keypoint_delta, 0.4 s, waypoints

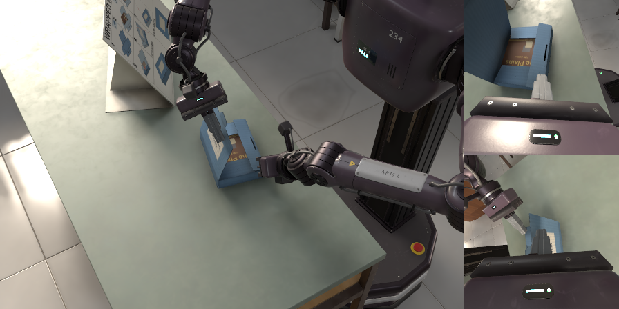R -52 1072 897, 39 79 -47, -92 30 -25, 0. L 57 1166 890, -41 69 59, 91 23 35, 0. Base. Camera 1213, -2 79 62, 100 2 0

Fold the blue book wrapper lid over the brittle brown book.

R526534534499500499490501496 L500504501506501501498499498
